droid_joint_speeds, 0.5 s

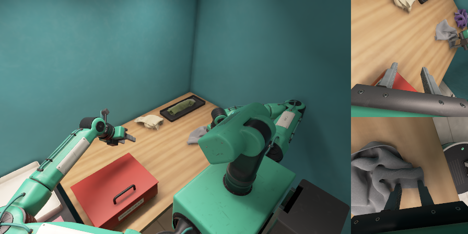R joints 98 86 -104 138 85 -86 159, 365 -373 14, 0 -1 -100, -96 29 0, 35. L joints 96 42 -85 105 115 -62 11, 564 45 178, 0 -65 -76, -76 -49 42, 51. Torso joints 544. Base. Camera -64 374 841, 56 -56 -61, -69 -72 3

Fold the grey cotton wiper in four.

[0.00, 0.00, 0.00, 0.00, -0.01, 0.00, 0.01, 0.74, 0.00, 0.00, 0.00, 0.00, 0.00, 0.00, 0.00, 0.54, -0.001, 0.000, 0.000, 0.000]
